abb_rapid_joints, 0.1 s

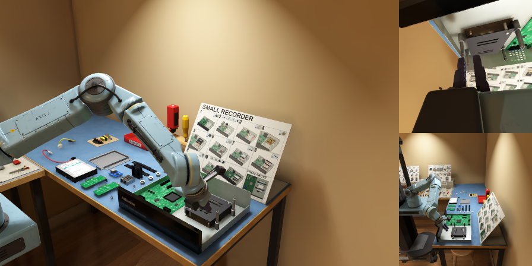R joints 21 62 -53 88 70 74 52, 524 -450 101, 51 -1 -86, 1 100 0, 14. Torso joints 538. Base. Camera -118 -935 656, 72 58 -37, 63 -78 2
MoveAbsJ [21.0,62.3,-52.8,88.4,69.9,74.0,52.4], vmax, fine, tool0;
g_MoveTo 13.6;
Set_torso [537.7];
Set_base [0.0,0.0,0.0];

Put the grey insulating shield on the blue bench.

MoveAbsJ [21.5,64.2,-51.6,88.3,72.2,72.8,51.2], vmax, fine, tool0;
